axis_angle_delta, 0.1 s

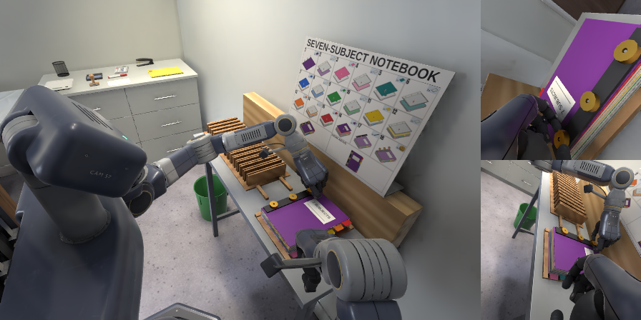R 368 -147 115, 0 0 -100, 46 89 0, 19, tips 17 24 106, 17 70 108, 6 44 74, -10 41 66, -21 39 60. L 598 69 47, 34 -5 -94, 14 99 0, 9, tips 19 -30 106, 19 -64 108, 6 -44 69, -10 -40 61, -21 -39 55. Base. Camera 133 -320 594, 37 71 -60, 88 -47 -1

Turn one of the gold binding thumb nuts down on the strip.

right position: 0.0 0.0 0.0; gripper: 1.8; thumb: 0.0 0.0 0.0; index: 0.0 0.0 0.0; middle: 0.0 0.0 0.0; little: 0.0 0.0 0.0
left position: -0.1 -0.3 -0.1; rotation: 0.00 0.00 -1.00 22.8; gripper: 0.0; thumb: 0.0 -1.1 -0.5; index: 0.2 1.4 -0.8; middle: 0.0 0.0 -0.3; ring: 0.0 0.0 -0.2; little: 0.0 0.0 -0.2
